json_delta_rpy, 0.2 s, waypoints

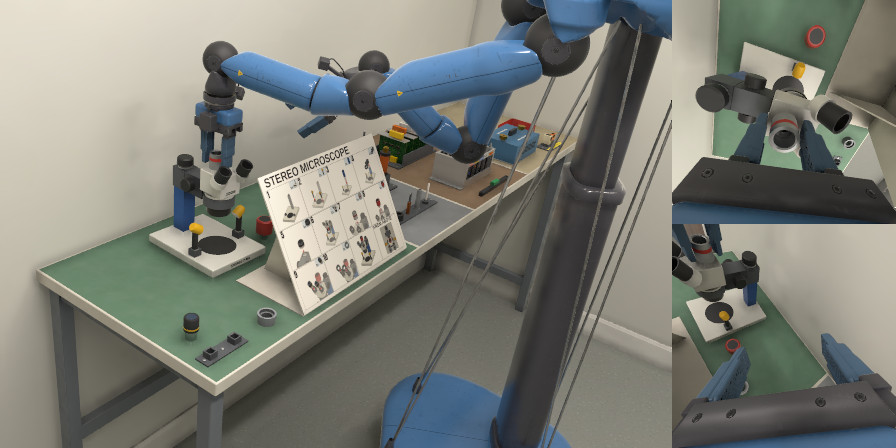R 578 -125 279, 75 14 -64, 47 -80 38, 94. L 718 105 236, 0 0 -100, -91 42 0, 43. Base. Camera 362 1542 857, 5 -89 -46, -99 -11 11

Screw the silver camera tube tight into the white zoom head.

{"right": {"position": {"x": -0.1, "y": 0.0, "z": 0.1}}, "left": {"position": {"x": 0.3, "y": 0.1, "z": 0.4}, "rotation": {"roll": -0.5, "pitch": -0.1, "yaw": 22.2}, "grip": 0.04}, "base": {"forward": 0.0, "left": 0.1, "turn_left": 0.0}}
